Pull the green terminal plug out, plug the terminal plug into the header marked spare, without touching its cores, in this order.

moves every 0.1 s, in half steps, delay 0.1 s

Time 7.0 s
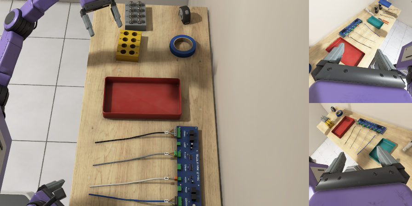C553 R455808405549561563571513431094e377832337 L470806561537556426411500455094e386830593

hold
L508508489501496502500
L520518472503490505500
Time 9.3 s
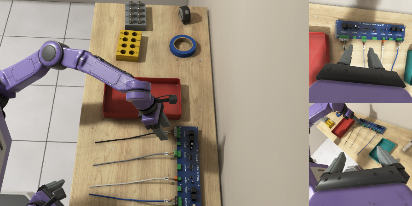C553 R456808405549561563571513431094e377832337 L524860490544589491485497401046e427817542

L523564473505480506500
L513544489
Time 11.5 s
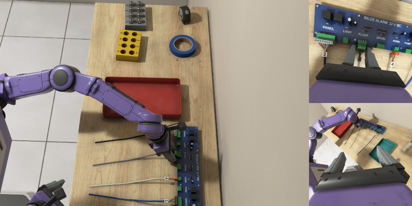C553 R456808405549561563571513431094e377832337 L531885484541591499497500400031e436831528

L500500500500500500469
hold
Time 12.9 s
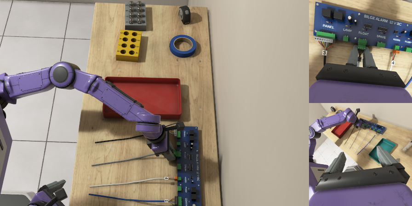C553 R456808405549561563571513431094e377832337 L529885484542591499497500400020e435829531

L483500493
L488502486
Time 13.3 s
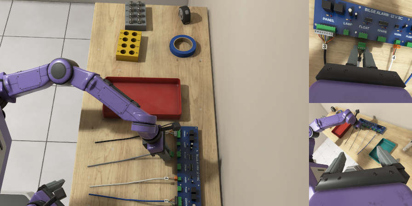C553 R456808405549561563572513431094e377832337 L525885484541591499497500400020e434827532

L501500444
L506500444
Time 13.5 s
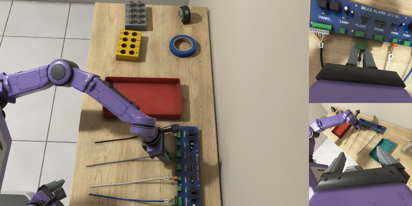C553 R455808405549561563571513431094e377832337 L525885481541591499497500400020e434827530

L508500454
L510500466500500500500
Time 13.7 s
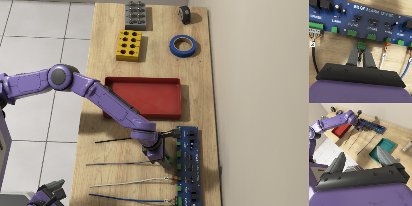C553 R456808405549561563571513431094e377832337 L525885476541591499497500400020e435829526

L508500480
L509500491
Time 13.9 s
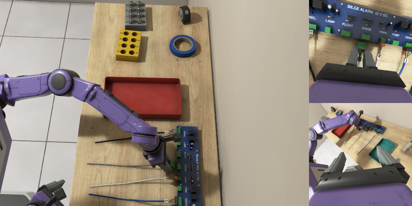C553 R456808405549561563571513431094e377832337 L526885473541591499497500400020e435830522

hold
L504498500
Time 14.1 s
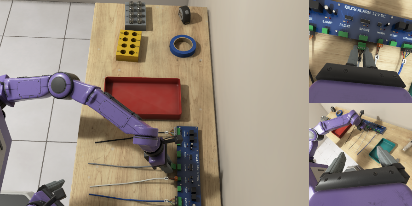C553 R456808405549561563571513431094e377832337 L527885472541591499497500400020e436832520

L502500499
hold
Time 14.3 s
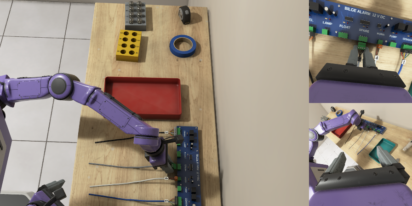C553 R456808405549561563571513431094e377832337 L527885472541591499497500400020e436832519

hold
hold
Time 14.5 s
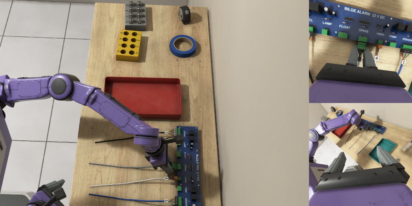C553 R456808405549561563571513431094e377832337 L527885471541591499497500400020e436832519

L503500501
L504500500
L507500501
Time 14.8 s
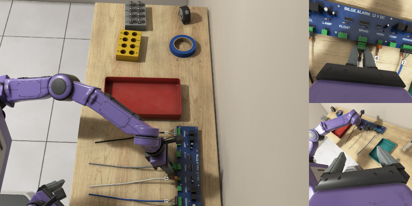C553 R455808405549561563571513431094e377832337 L528885471541591499497500400020e436832519

L511500499
L515500499
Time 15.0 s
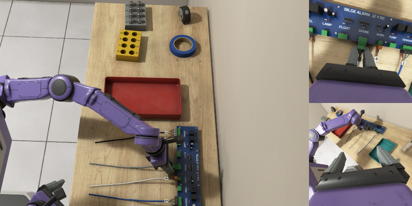C553 R455808405549561563571513431094e377832337 L528885471541591499497500400020e436833518

L520500499
L522500500
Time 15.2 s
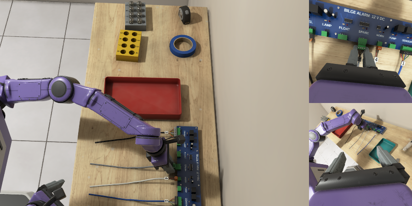C553 R455808405549561563571513431094e377832337 L529885471540592499497500400020e436834517

L522500500
L522500500
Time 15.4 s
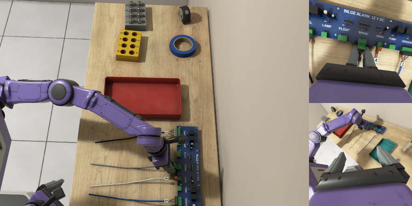C553 R455808405549561563572513431094e377832337 L529885471539592499497500400020e436836514

L516500501
L510500502
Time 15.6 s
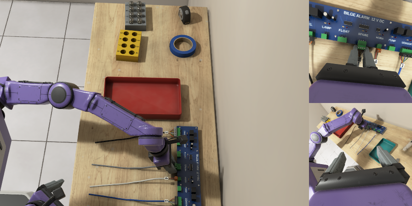C553 R455808405549561563571513431094e377832337 L530885471539592499497500400020e436837513

L503500501
L501500502
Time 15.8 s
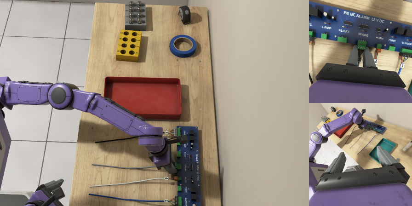C553 R455808405549560563571513431094e377832337 L530885471539592499497500400020e436837513

L496500502
hold
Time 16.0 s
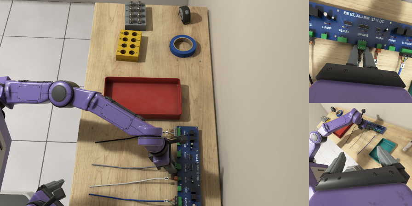C553 R455808405549561563571513431094e377832337 L530885471540592499497500400020e436835515

hold
L497500499
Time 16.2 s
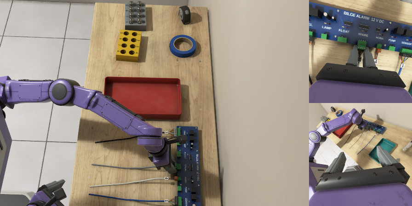C553 R456808405549561563571513431094e377832337 L530885471541591499497500400020e436835516

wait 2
L500500500
L500500500500500500512
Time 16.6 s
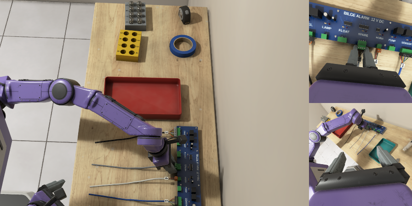C553 R456808405549561563571513431094e377832337 L530885471541591499497500400020e436835516

hold
hold
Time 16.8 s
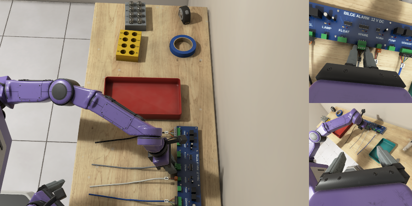C553 R455808405549561563571513431094e377832337 L530885471541591499497500400032e436835516

hold
L500496500
L496488502
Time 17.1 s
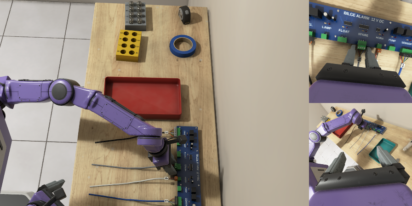C553 R455808405549561563571513431094e377832337 L530885471541591499497500400032e436835516

L489474501
L479452502
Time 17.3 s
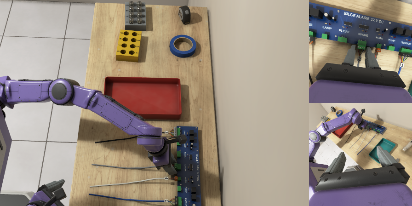C553 R456808405549561563571513431094e377832337 L530884471541591499497500400032e436834516

L470430502500500500531
L461412502
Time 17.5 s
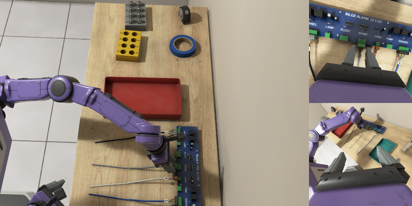C553 R456808405549561563571513431094e377832337 L528881471541591499497500400032e435832517

L458406501500500500540
L461416502501500502531
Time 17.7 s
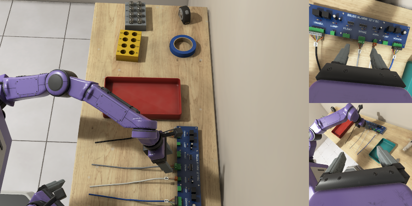C553 R456808405549561563571513431094e377832337 L525873472541591499497500400076e434827520

L470434502
L481460503
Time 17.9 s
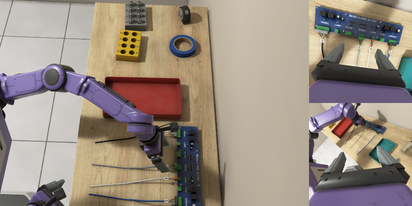C553 R455808405549561563571513431094e377832337 L522866472541591499497500400094e432822521

L491480500
hold
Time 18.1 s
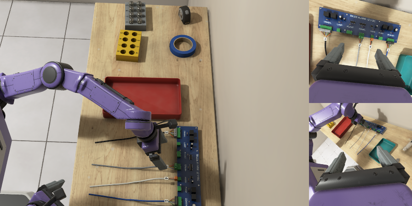C553 R455808405549561563571513431094e377832337 L520863472541591499497500400094e431820522

hold
hold
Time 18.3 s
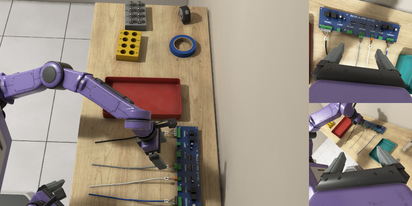C553 R456808405549561563571513431094e377832337 L520862472541591499497500400094e430820522

hold
hold
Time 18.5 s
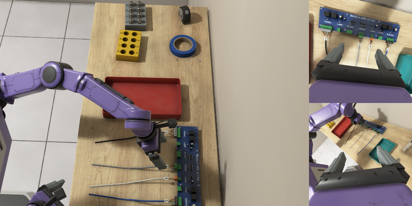C553 R455808405549561563571513431094e377832337 L520862472541591499497500400094e430820522

hold
hold
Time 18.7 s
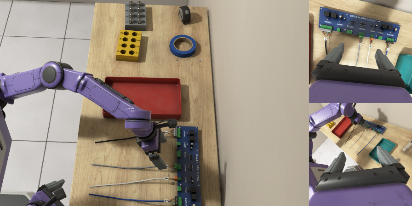C553 R455808405549561563571513431094e377832337 L520862472541591499497500400094e430820522

hold
hold
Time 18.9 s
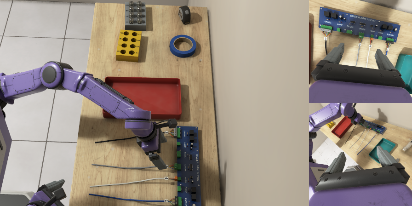C553 R456808405549561563571513431094e377832337 L520862472541591499497500400094e430820522

done
